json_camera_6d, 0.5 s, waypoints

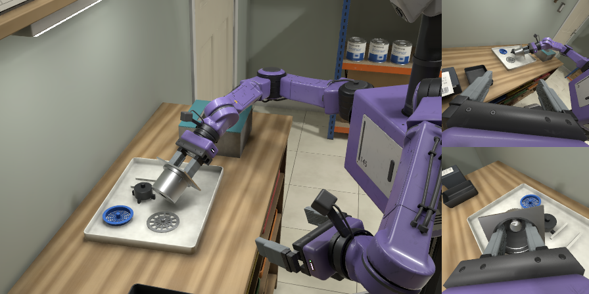R -117 77 1281, -57 78 -25, -73 -34 59, 41. L 108 134 806, -51 -7 86, 80 -41 44, 94. Base. Camera 793, 0 -87 -50
{"right": {"position": [-0.117, 0.077, 1.281], "rotation": [-0.374, -0.523, -0.766, -0.731, -0.342, 0.590], "gripper": 0.041}, "left": {"position": [0.108, 0.134, 0.806], "rotation": [-0.318, -0.911, -0.264, 0.801, -0.407, 0.439], "gripper": 0.094}, "base": [0.000, 0.000, 0.000]}

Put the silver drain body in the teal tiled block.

{"right": {"position": [-0.107, 0.020, 1.276], "rotation": [-0.653, -0.272, -0.707, -0.604, -0.375, 0.703], "gripper": 0.058}, "left": {"position": [0.109, 0.134, 0.806], "rotation": [-0.317, -0.911, -0.264, 0.801, -0.406, 0.439], "gripper": 0.094}, "base": [0.000, 0.000, 0.000]}
